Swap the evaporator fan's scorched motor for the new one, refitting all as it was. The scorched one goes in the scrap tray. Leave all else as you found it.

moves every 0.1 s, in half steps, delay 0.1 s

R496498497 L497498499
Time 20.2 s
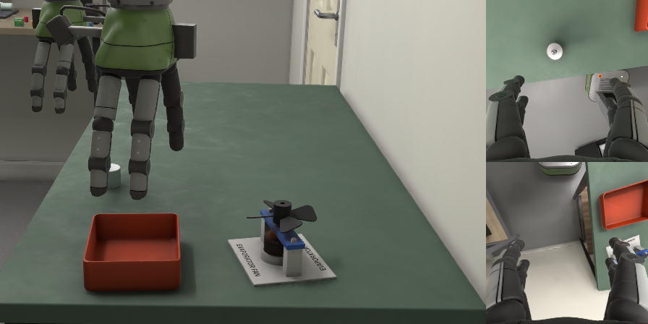C518 R477557428500600500515500599126t518426647i518574647m482574647r482426647e406515407 L431571550500600500485500401126t518574647i518426647m482426647r482574647e373533505

B503501501
B511502504
B523505508
B534507512
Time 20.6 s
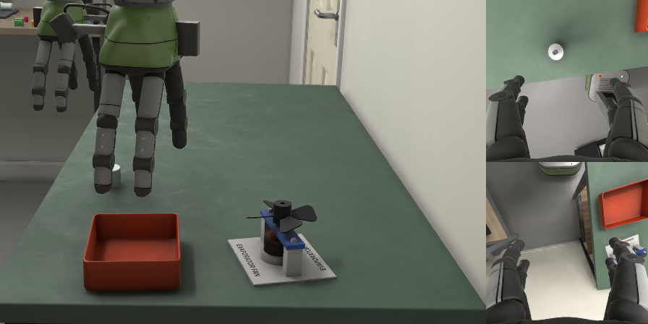C518 R482556431500600500513500599126t518426647i518574647m482574647r482426647e411515408 L434570552501600500487500401126t518574647i518426647m482426647r482574647e377533506

B542509515
L508504498 B547510517
B548510518
B546510517
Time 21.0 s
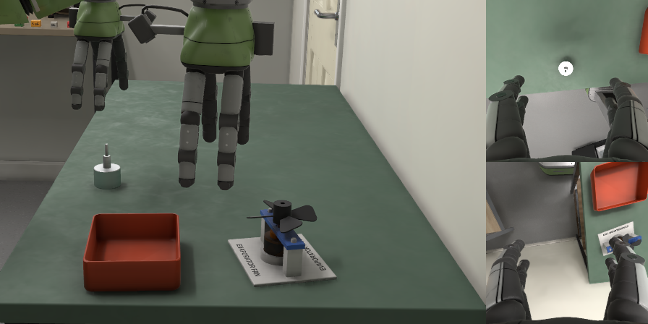C518 R502558439499600500509500600126t518426647i518574647m482574647r482426647e431515414 L449571558500600500491500400126t518574647i518426647m482426647r482574647e393533510

B540509515
B532507512
B522504508
B511502504
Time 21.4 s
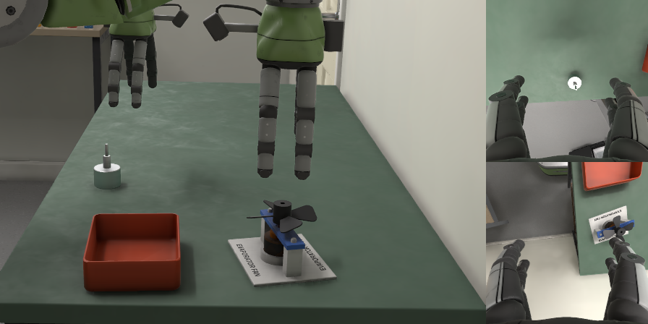C518 R516558447499600500505500600126t518426647i518574647m482574647r482426647e445515419 L458571564500600500495500400126t518574647i518426647m482426647r482574647e404533513

hold
hold
hold
hold
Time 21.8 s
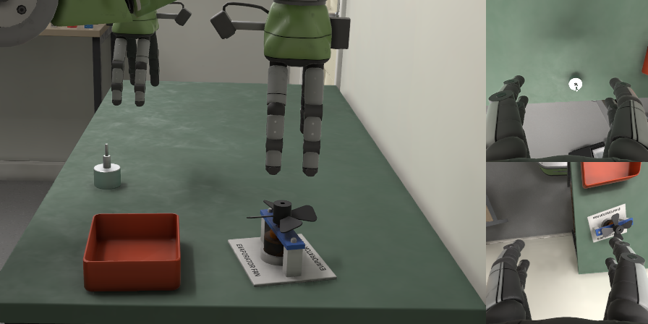C518 R515557447500600500505500600126t518426647i518574647m482574647r482426647e446515419 L457571563500600500495500400126t518574647i518426647m482426647r482574647e404533513

hold
hold
hold
hold
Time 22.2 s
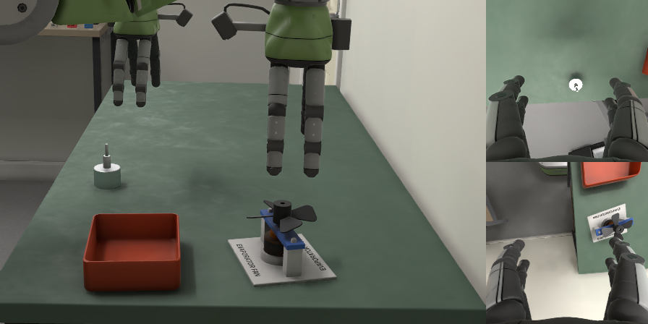C518 R516558447499600500505500600126t518426647i518574647m482574647r482426647e446515419 L459571564500600500495500400126t518574647i518426647m482426647r482574647e405533513

hold
Rt500503501i500499501m500499501r500501501
Rt500527509i500492504m500492504r500508504
Rt500560509i500470509m500470509r500530509
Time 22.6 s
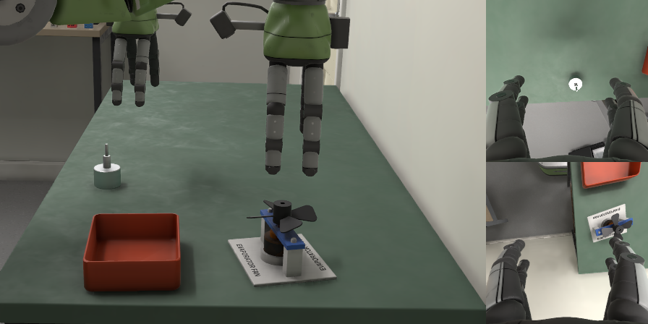C518 R516557447500600500505500600124t518433649i518572648m482572648r482428648e446515419 L458571564500600500495500400126t518574647i518426647m482426647r482574647e405533513

Rt500586496i500448509m500448509r500552509
Rt500589475i500447505m500447505r500553505
Rt500558474i500464501m500464501r500536501
Rt500528483i500483499m500483499r500517499
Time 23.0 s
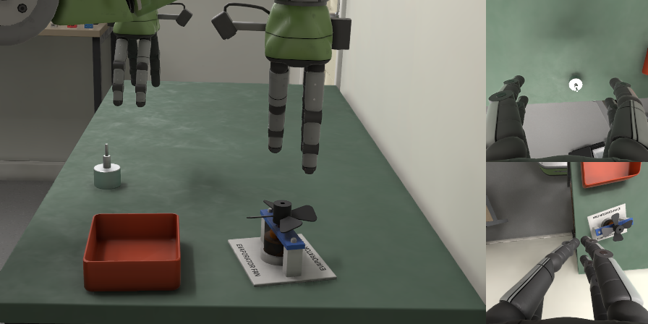C518 R516557447500600500505500600000t518523644i518532658m482519657r482481657e446515419 L458571564500600500495500400126t518574647i518426647m482426647r482574647e405533513

Rt500511493i500480498m500493499r500507499
Rt496507494i500476493m500491494r500509494
Rt490493500i500473479m500492480r500508480
Rt486480503i500477461m500496462r500504462
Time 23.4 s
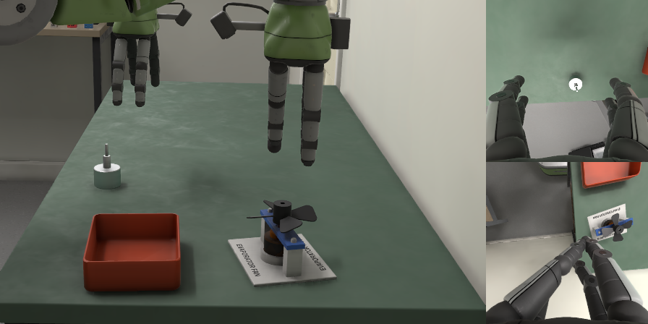C518 R516557447500600500505500600000t515521644i518528654m482506650r482494650e446515419 L458571564500600500495500400126t518574647i518426647m482426647r482574647e405533513

Rt487479502i500485457m500503458r500497458
Rt492482502i500491465m500504473r500498469
Rt495491500i500502487m500504486r500500486
Rt497497500i500503497m500503495r500497497
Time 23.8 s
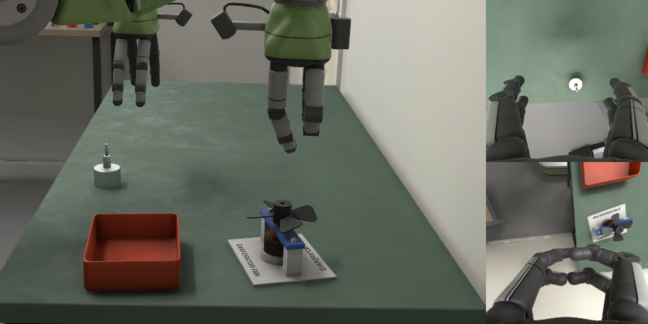C518 R516557447500600500505500600000t501499646i518511612m482509611r482492609e446515419 L458571564500600500495500400126t518574647i518426647m482426647r482574647e405533513

Ri500501497r500497499
Ri500500497
Rt500499501
Rt501500500r500499500
Rt500501501i500499499
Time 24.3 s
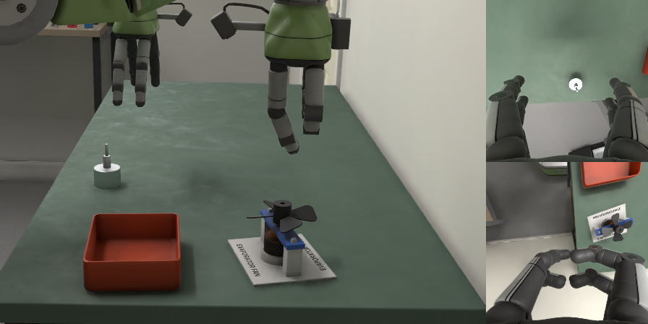C518 R516557447500600500505500600000t500499646i518512609m482511608r482489608e446515419 L458571564500600500495500400126t518574647i518426647m482426647r482574647e405533513

Rt500502500
Rt500501500
hold
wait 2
R494502501501488497500 L508500485500512500500t500495500i500505500m500505500r500495500
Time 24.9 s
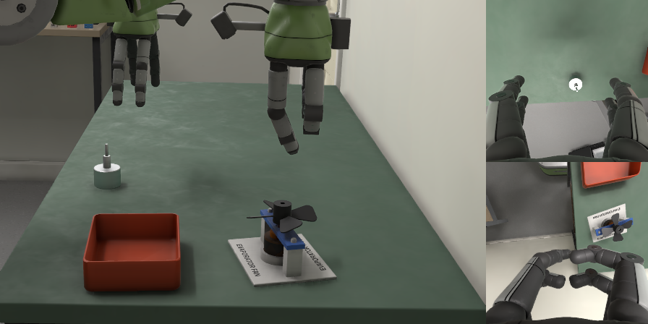C518 R516557447500600500505500600000t500500646i518511608m482511608r482489608e446515419 L458571564500600500495500400126t518574647i518426647m482426647r482574647e405533513

R491506504501472493500 L523502469500528500500t500490500i500510500m500510500r500490500e512508492
R488512508502454490500e492514502 L538502451500544500500t500488500i500512500m500512500r500488500e519516489
R487516511501442488500 L549502436500558500500t500490500i500511500m500511500r500489500
R486518513501434484500e473544500 L556504427500566500500t500493500i500511500m500511500r500489500e515500490
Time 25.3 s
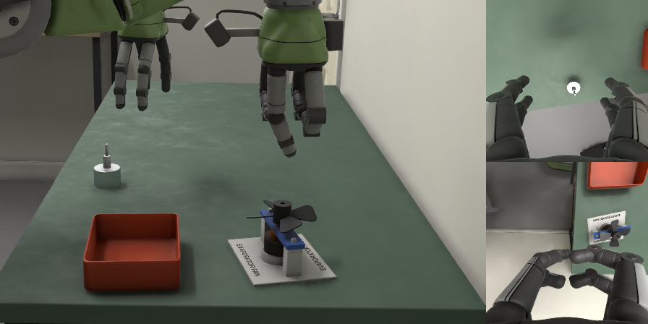C518 R515559449504600501481500598000t500500646i518511608m482511608r482489608e442519419 L464572557500600500472500404109t518563647i518437647m482437647r482563647e408535511

R485520514500430482500 L557508424499570498500t500495500i500511500m500511500r500489500
R485518514499430483500 L559506425499570498500t500495500i500511500m500511500r500489500
R485518514497430484500 L559504425499570498500t500494500i500511499m500511499r500489499
R485522514494430483500 L559506425500570500500t500493500i500511495m500511495r500489495
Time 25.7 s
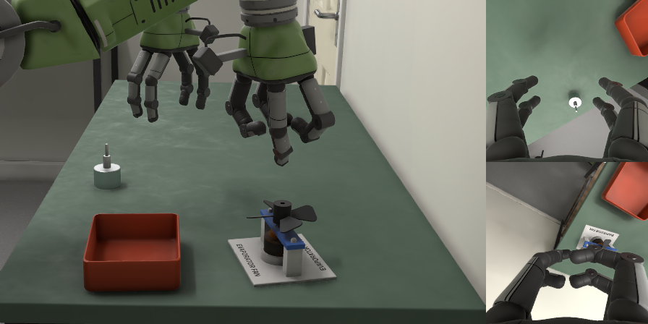C518 R513563452515599506437505577000t500500646i518511608m482511608r482489608e436529419 L477573541500600500429500429089t518555647i518450647m482450647r482550647e413534506

R485520514493430481500 L559506425499570498500t500492500i500512490m500512490r500488490
R485520514491432480500 L559506425499570498500t500491499i500513485m500513485r500487485e537488480
R485520516490432478500 L558504426499570498500t500491495i500511488m500511488r500489488e539484479
R485520516487432477500 L558504426499570498500t500491491i500510493m500510493r500490493e542486478
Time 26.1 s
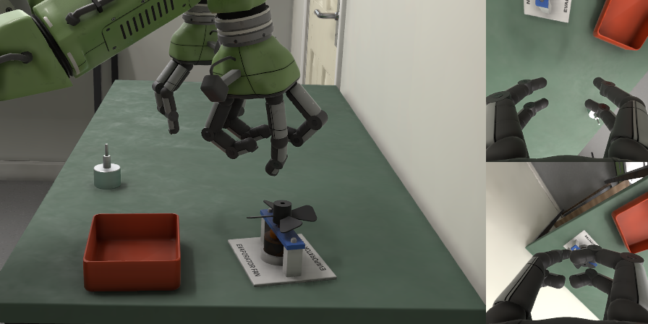C518 R510568456526596510407521531000t500500646i518511608m482511608r482489608e429536418 L492575524499600500402499479059t518543645i518469633m482469633r482531633e420531502

R485520514487434477500 L558506426499570498500t500491488i500503498m500503498r500497498e545490478
R486520513485434478500 L559506425499568498500t500489489i500504500m500504500r500496500e549488477
R486520513484434476500 L559506425499570498500t500490492i500502500m500502500r500498500e550484474
R486520513482436476500 L559506425499570498500t500493497i500501500m500501500r500499500e550482474
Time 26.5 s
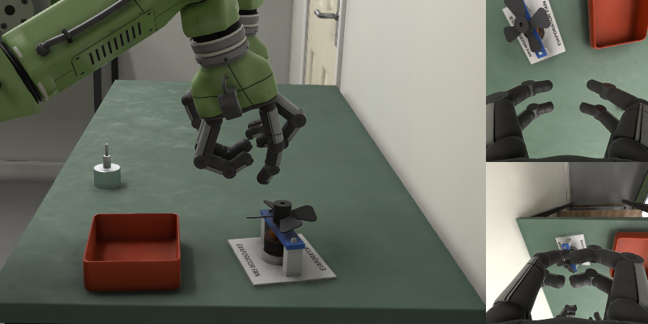C518 R508573460535593515409537483000t500500646i518511608m482511608r482489608e422543416 L504577509499600500404499529040t518530632i518474631m482474631r482526631e430528497

R485518514479438475500 L558504426499570498500t500500502i500507498m500507498r500493498e550482474
R485520516478438473500 L557504429499566498500t500498500i500501500m500501500r500499500
R485520516476438474500 L553504435499560498500
R486518513476440474500e485512496 L539502448498548496500i500497501m500497501r500503501e539498479
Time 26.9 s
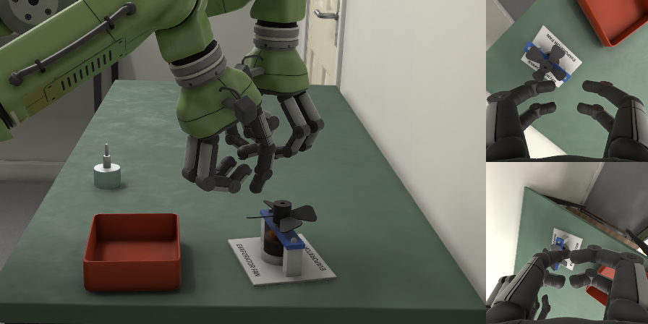C518 R506577463543588518430546445000t500500646i518511608m482511608r482489608e415549415 L515578496499600500425499566035t518528632i518477630m482477630r482523630e440524492

R486518513475442472500e486506493 L525500464498532496500t500499499e526504485
R485520514473442471500 L512500483499516498500
R485518514472444469500
R485520514472446469500
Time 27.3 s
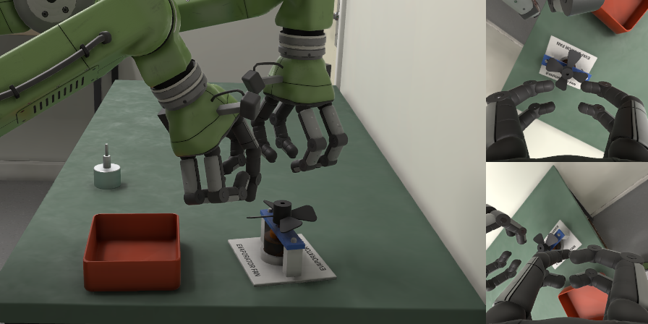C518 R504580466552583522470541414000t500500646i518511608m482511608r482489608e408553413 L521579490499600500440500580035t518526631i518475631m482475631r482525631e444524490

R487520515470448470500
R486520513469450473500
R488518512469452473500
R488518512471454472500
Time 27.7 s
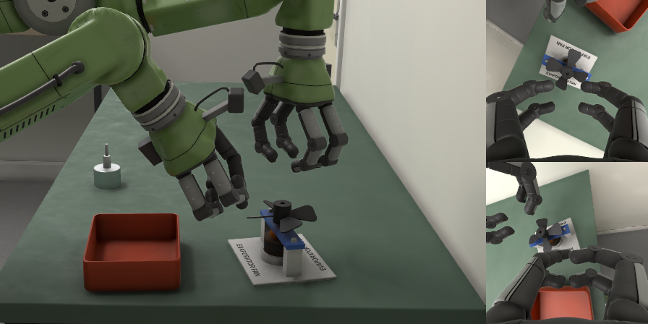C518 R502584469559577525511523403000t500500646i518511608m482511608r482489608e402557410 L521579490499600500440500580035t518526631i518474631m482474631r482525631e444524490

R490516511475456474500
R491512509480466481500
R494506505485476487500
hold
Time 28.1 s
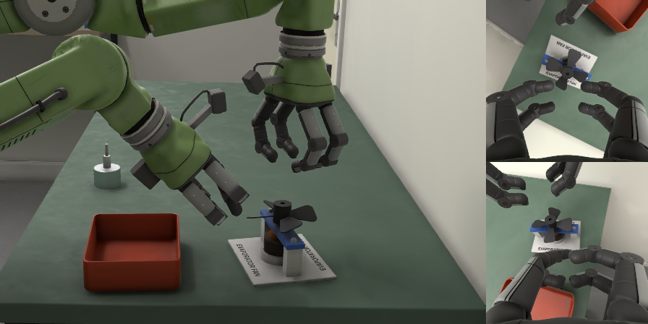C518 R500588472564571530541501409000t500500646i518511608m482511608r482489608e399559409 L520579490500600499440500580035t518526631i518474631m482474631r482525631e444524490

R497500499499496498500
hold
hold
hold
